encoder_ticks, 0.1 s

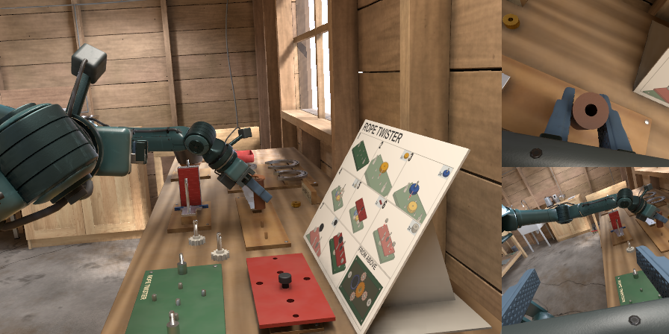R joints 46 34 -23 88 126 -85 128, 468 -113 307, -18 98 -12, 98 17 -13, 110. L joints 58 45 -56 66 41 -54 -140, 683 419 91, 66 19 -73, 28 -96 1, 25. Torso joints 440. Base. Camera 665 -660 381, -1 98 -20, 100 0 -6
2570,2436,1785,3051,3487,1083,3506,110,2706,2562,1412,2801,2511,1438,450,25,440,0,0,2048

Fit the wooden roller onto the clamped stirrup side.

2570,2436,1785,3053,3486,1084,3507,110,2699,2634,1427,2932,2506,1355,518,1,440,0,0,2048
